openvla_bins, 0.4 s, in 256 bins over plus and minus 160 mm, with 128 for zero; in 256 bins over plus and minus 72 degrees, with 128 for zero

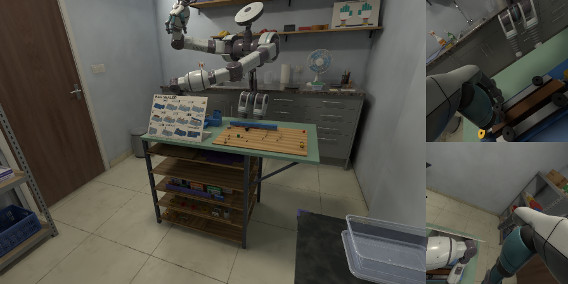R -248 -787 1526, 4 91 41, -62 34 -70, 119, tips 21 -14 152, 30 130 154, 6 130 155. L -201 -254 1748, 5 92 40, -40 38 -83, 18, tips 22 -38 153, 36 -74 155, 9 -78 155. Base. Camera 1395, -4 -91 -41

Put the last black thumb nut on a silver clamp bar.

128 128 128 128 128 128 255 128 128 128 128 128 128 128 128 128 129 128 129 124 58 96 52 128 130 128 128 124 128 128 125 127 128 128 128
